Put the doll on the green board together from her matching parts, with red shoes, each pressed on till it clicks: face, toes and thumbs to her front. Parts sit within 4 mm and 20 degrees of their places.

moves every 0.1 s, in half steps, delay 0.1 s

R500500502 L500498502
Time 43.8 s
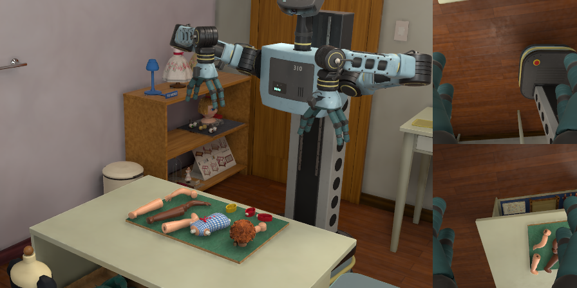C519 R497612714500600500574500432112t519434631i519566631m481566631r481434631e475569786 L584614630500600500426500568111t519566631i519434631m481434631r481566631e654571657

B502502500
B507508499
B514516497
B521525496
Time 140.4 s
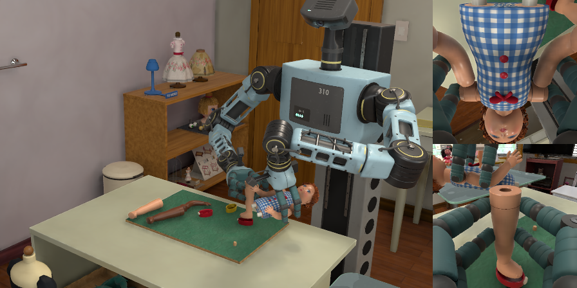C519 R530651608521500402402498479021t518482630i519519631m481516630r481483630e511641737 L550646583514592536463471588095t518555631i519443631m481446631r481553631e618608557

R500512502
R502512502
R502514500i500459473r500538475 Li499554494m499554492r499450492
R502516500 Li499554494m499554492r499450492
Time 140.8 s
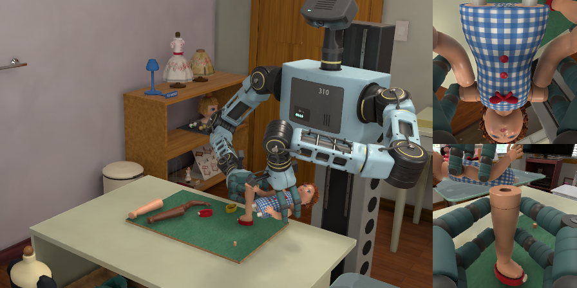C519 R530653608521500402402497479021t518482630i519519631m481516630r481483630e512642737 L550646583514592536463471588095t518555631i519443631m481446631r481553631e618608557

R500516502 Li499554494m499554492r499450492
R500516502 Li499554494m499554492r499450492
R500516502 Li499554494m499554492r499450492
Li499554494m499554492r499450492
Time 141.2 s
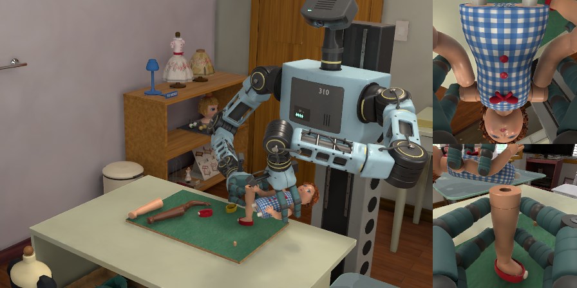C519 R530655608521500402402497479021t518482630i519519630m481516630r481483630e514643737 L550646583513592536463471588095t518555631i519443631m481446631r481553631e618608557

R500514502 Li499554494m499554492r499450492
Li499554494m499554492r499450492
Li499554494m499554492r499450492
Li499554494m499554492r499450492
Li499554494m499554492r499450492
Li499554494m499554492r499450492
R498506502 Li499554494m499554492r499450492
R498496502 Li499554494m499554492r499450492
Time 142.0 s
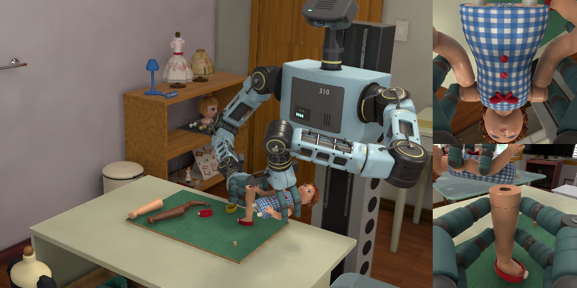C519 R531655608521499402402497479021t519482630i519519630m481516630r481483630e514644737 L550646583513592536463471588095t518555631i519443631m481446631r481553631e618608557

R498476502 Li499554494m499554492r499450492
R500458500502500504500 Li499554494m499554492r499450492
R498444500499494516500 Li499554494m499554492r499450492
R496444496496486528500 Li499554494m499554492r499450492
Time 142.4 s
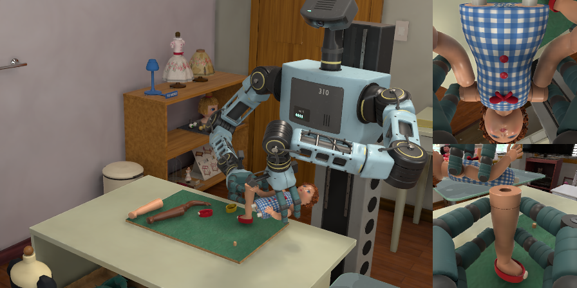C519 R530652607521501402402496479021t518482630i519519630m481516630r481483630e512642737 L550646583514592536463471588095t518555631i519443631m481446631r481553631e618608557

R485454491494482538500 Li499554494m499554492r499450492
R477466485492478542500 Li499554494m499554492r499450492
R469478480492478544500 Lt501463499i499554494m499554492r499450492
R463486476492478544500 Li499554494m499554492r499450492
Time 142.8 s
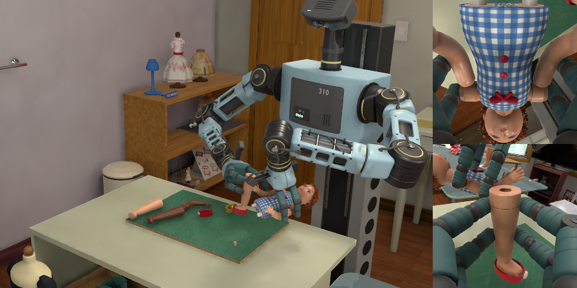C519 R528645606530503405407477470021t518482630i519519630m481516630r481483630e502634734 L550646583514592536463471588095t519555631i519443631m481446631r481553631e618608557

R460492474493478546500 Li499554494m499554492r499450492
R458496474495478546500 Li499554494m499554492r499450492
R458498474495478546500 Li499554494m499554492r499450492
R458498474495478546500 Li499554494m499554492r499450492
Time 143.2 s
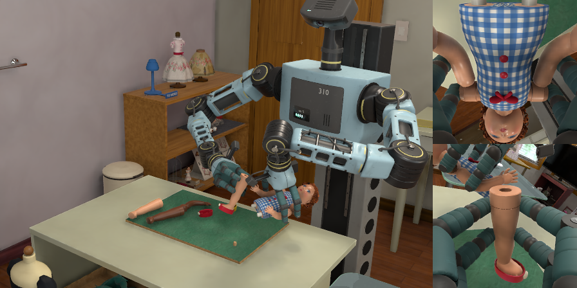C519 R521644601541509409422451460021t518482630i519519630m481516630r481483630e492625726 L550646583514592536463471588095t519555631i519443631m481446631r481553631e618608557

R460498474495478546500 Li499554494m499554492r499450492
R462496474493478546500
R462496472493478546500
R460496472493478546500 L500498504
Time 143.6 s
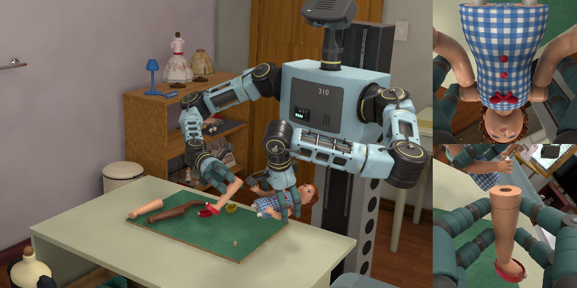C519 R515644597548516414442433454021t518482630i519519630m481516630r481483630e488620720 L550646583514592536463471588095t519555631i519443631m481446631r481553631e618608557

R462498472495478546500 L487498519496496500500
R460498472495480546500e489484455 L472498540490490501500
R462500472495480546500 L450498569484484499500
R460500474493480546500 L433496592478480499500
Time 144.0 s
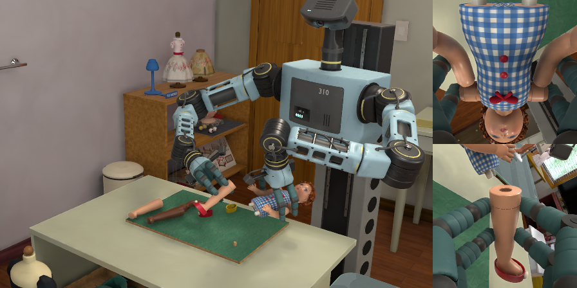C519 R509644592553526419466420451021t518482630i519519630m481516630r481483630e486617712 L546646587512594533460474588095t519555631i519443631m481446631r481553631e614608558

R462502474493478546500 L422496609476476497500
R462506474493478546500 L418496611474474499500
R467512476493478546500i500459474r500539474 L428496600476476499500
R471518480495478546500 L442496581480482501500
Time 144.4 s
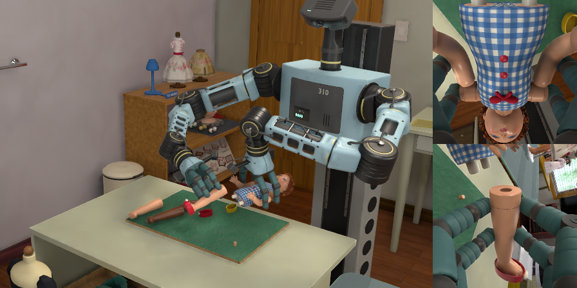C519 R503645588555537425493412452021t518482630i519519630m481516630r481483630e485615705 L534646603510597521448487584095t519555631i519443631m481446631r481553631e598608564

R487522489495480546500 L465496552488488501500
R504522500494482542500
R525514515496486532500 L495496510
R537506524497490520500 L500498504
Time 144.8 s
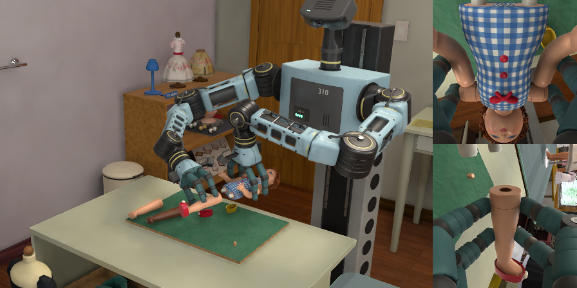C519 R502649587553546429516412455021t518482630i519519630m481516630r481483630e485613701 L529646609510598517444491582095t519555631i519443631m481446631r481553631e592607568

R533500522
R523498515
R510496505500500502500
hold
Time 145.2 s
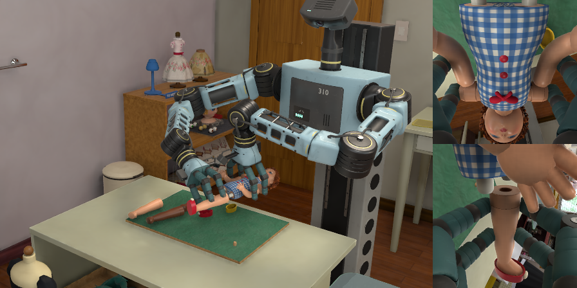C519 R506649590552549430523413457021t518482630i519519630m481516630r481483630e484612704 L529646610509598517444491582095t519555631i519443631m481446631r481553631e592607568

hold
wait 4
R504500500 L504498498
hold
hold
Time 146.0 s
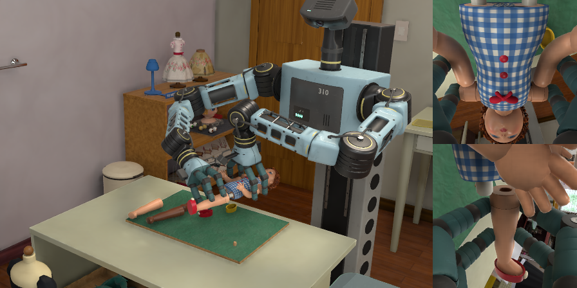C519 R506649590552549430523413457021t518482630i519519630m481516630r481483630e484612705 L529646610509598517444491582095t519555631i519443631m481446631r481553631e592607568

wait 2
R504496502502500502500
R508494504502498506500
R510494503
R512494505502500504500
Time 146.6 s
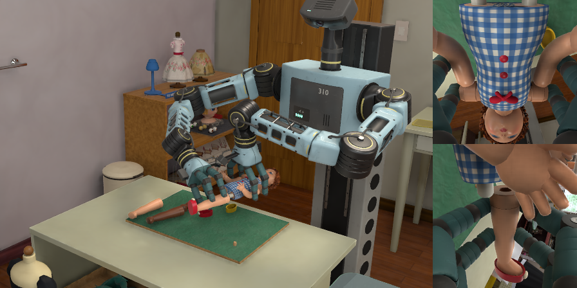C519 R507649590552550430524413456021t518482630i519519630m481516630r481483630e484611704 L529646609509598517444491582095t519555631i519443631m481446631r481553631e592607568

R512496507
R512496507
R512498507
R512498507
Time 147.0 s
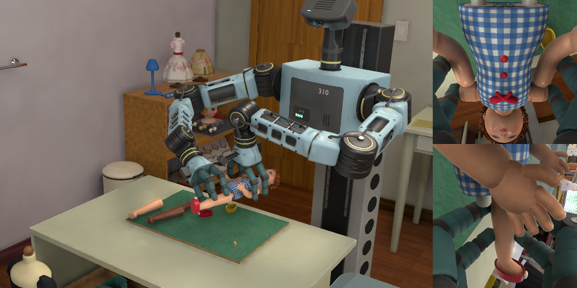C519 R508649591551551431525414455021t518482630i519519630m481516630r481483630e484610705 L529646609509598517444491582095t519555631i519443631m481446631r481553631e592607568

R513498509 L498498498
R513498509 L494498496
R515496509 L492498494
R515496509500498500500 L492500492
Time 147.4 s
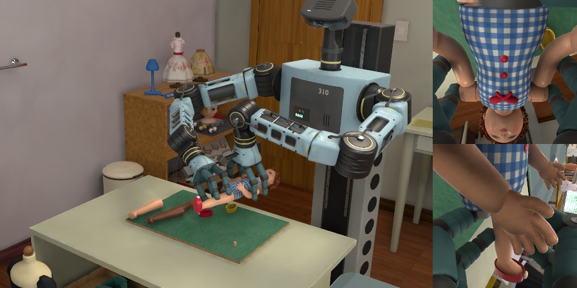C519 R510649592551551431525414455021t518482630i519519630m481516630r481483630e484610706 L529646609509598517444491582095t519555631i519443631m481446631r481553631e592607568

L492500492
hold
R512500503 L498498494t500465499i500555493r500447491
R508500502 L502498498
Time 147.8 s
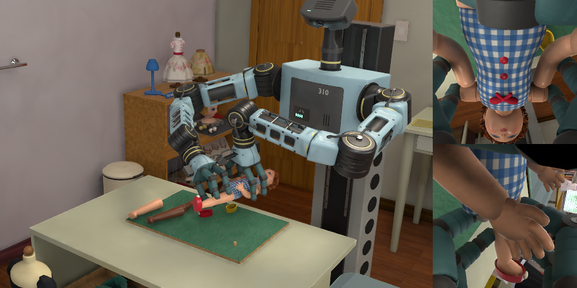C519 R510648592550551430526414455021t518482630i519519630m481516630r481483630e483610707 L528646609510598517444491582095t519555631i519443631m481446631r481553631e591607568

R504500500 L506496500
R500500498 L508496502
hold
hold
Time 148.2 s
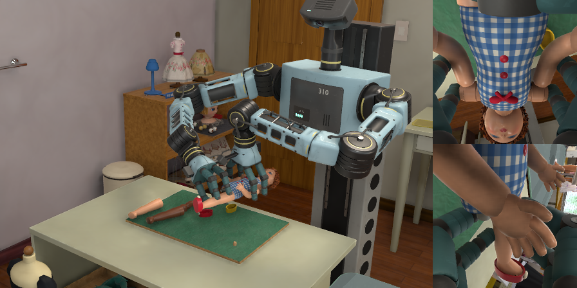C519 R510649592551551431525414455021t518482630i519519630m481516630r481483630e484610706 L529646609509598517444491582095t519555631i519443631m481446631r481553631e592607568

R498498498
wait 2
R500498500t500521491i500467483m500468482r500531483 L502498502
R502498502t500508498i500488496m500488496r500512496
Rt500499500i500501500m500501500r500499500 L500498502
R500498502t500497500i500503500m500503500r500497500
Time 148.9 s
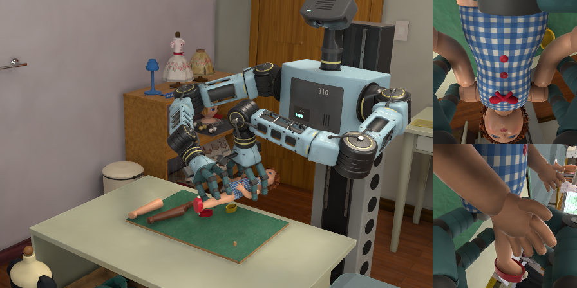C519 R510649592551551431525414455024t519481630i519521631m481517631r481482631e484610706 L529646609509598517444491582095t519555631i519443631m481446631r481553631e592607568

R485490511t500495500i500505500m500505500r500495500
R467482524502500502500t500491500i500508500m500511500r500490500 L502498500
R444478537511498509500i500506500
R430478546521494519500t500496500m500507500r500494500
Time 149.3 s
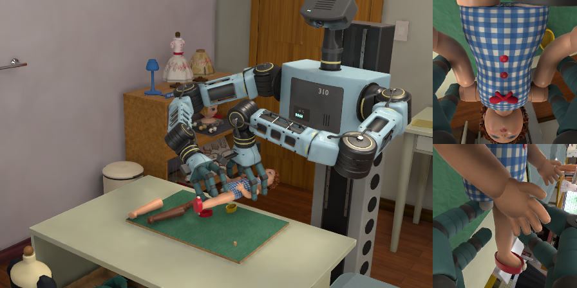C519 R507647594551552431526415455036t519474630i519526631m481524631r481476631e483609707 L529646609509598517444491582095t519555631i519443631m481446631r481553631e592607568

R423484548532490526500i500501500 L506498496
R421490549538490530500 L507498490
R419498549542490534500 L513500483
R419504549542490534500 L515500481
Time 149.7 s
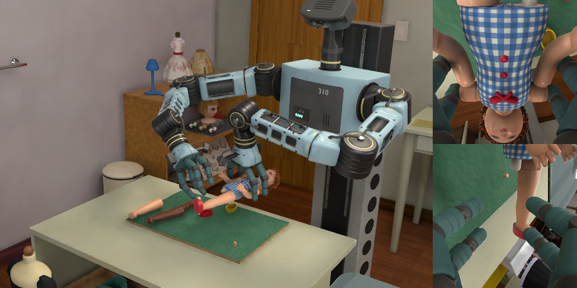C519 R495645602546568443538427444041t519472630i519528631m481528631r481472631e482603709 L529646608509598517444491582095t519555631i519443631m481446631r481553631e592607568

R419508551542488534500 L519500477
R419508551542488534500 L521500475498500500500
R419508549542488536500 L521500475
R419508549542490536500 L517500477
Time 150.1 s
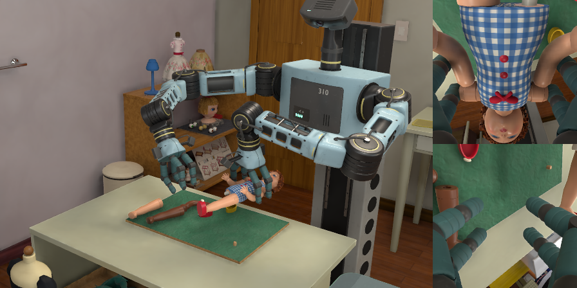C519 R480647611534587465555451432041t519472630i519528631m481528631r481472631e481595704 L532647604509598517444492582095t519555631i519443631m481446631r481553631e596607565

R421510549542488536500 L511500485
R421512551542490536500 L508498492
R421514549542488536500
R424520546542490534500
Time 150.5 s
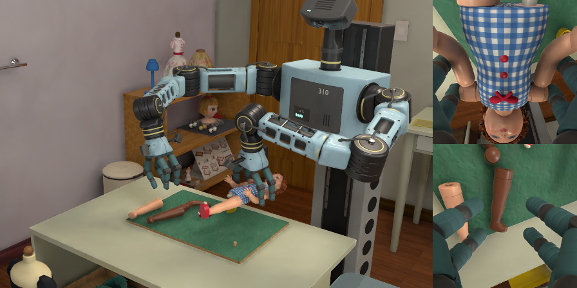C519 R468649618521597484565474428041t519472630i519528631m481528631r481472631e482592700 L533647602509598516444492582095t519555631i519443631m481446631r481553631e597608564

R442534537534490528500
R461546526525494523500
R481540515
R492524508508498508500
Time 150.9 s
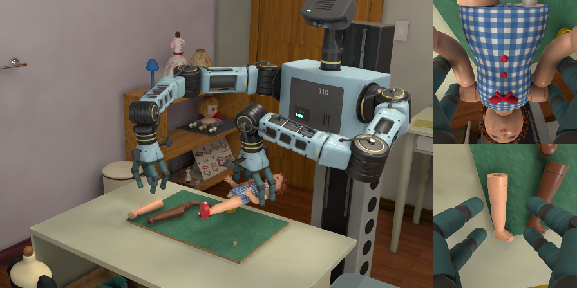C519 R459656624506600503570498429041t519472630i519528631m481528631r481472631e483591694 L533647602510598516444492582095t519555631i519443631m481446631r481553631e598608564

hold
R502502502
hold
hold
R502516502
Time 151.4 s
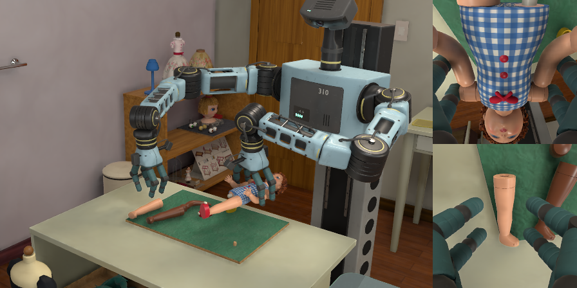C519 R458657625505600505571500429041t519472630i519528631m481528631r481472631e483592693 L533647602510598516444492582095t519555631i519443631m481446631r481553631e598608564

R504536504
R506556504500502502500
R506566506
R506560504
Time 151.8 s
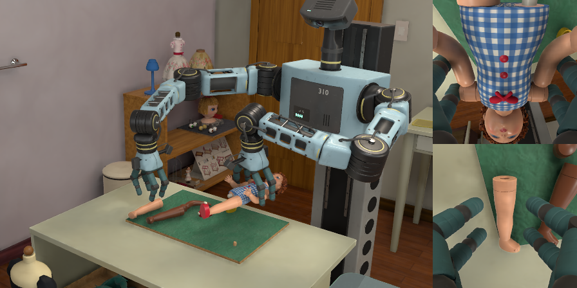C519 R458661625505600505571500429041t519472630i519528631m481528631r481472631e483594693 L533647602510598516444492582095t519555631i519443631m481446631r481553631e598608564

R504550504
R504530502
hold
R502504502
